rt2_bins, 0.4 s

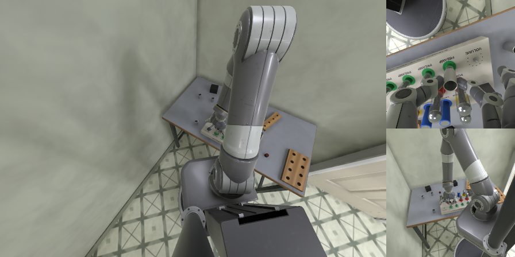R 415 -98 924, 10 -11 -99, 89 45 4, 22, tips 0 -25 176, 30 98 174, 0 20 178, -30 99 174. Camera 5 147 1727, 48 -8 -87, -16 -99 0

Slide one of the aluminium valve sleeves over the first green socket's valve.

0 128 128 107 128 128 128 243 128 128 128 128 128 128 128 128 128 128 127 129
